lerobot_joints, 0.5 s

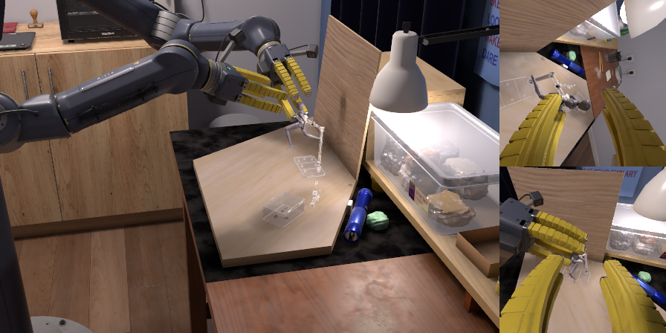R joints 51 -8 -50 68 -147 49 -20, 718 292 234, 45 80 -41, 85 -52 -9, 56. L joints 30 44 -21 86 -118 52 35, 745 371 188, 74 -48 -47, 27 -43 86, 57. Camera 1344 -797 702, -47 75 -45, 85 53 0
{"right_j1.pos": 51.0, "right_j2.pos": -8.1, "right_j3.pos": -49.9, "right_j4.pos": 67.9, "right_j5.pos": -146.6, "right_j6.pos": 48.7, "right_j7.pos": -19.6, "right_grip.pos": 51, "left_j1.pos": 30.4, "left_j2.pos": 44.0, "left_j3.pos": -21.4, "left_j4.pos": 86.2, "left_j5.pos": -118.3, "left_j6.pos": 52.1, "left_j7.pos": 35.2, "left_grip.pos": 51}

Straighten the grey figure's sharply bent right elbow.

{"right_j1.pos": 51.0, "right_j2.pos": -8.1, "right_j3.pos": -49.9, "right_j4.pos": 67.9, "right_j5.pos": -146.6, "right_j6.pos": 48.7, "right_j7.pos": -19.6, "right_grip.pos": 50, "left_j1.pos": 28.8, "left_j2.pos": 45.0, "left_j3.pos": -23.0, "left_j4.pos": 88.3, "left_j5.pos": -118.2, "left_j6.pos": 46.8, "left_j7.pos": 24.1, "left_grip.pos": 51}
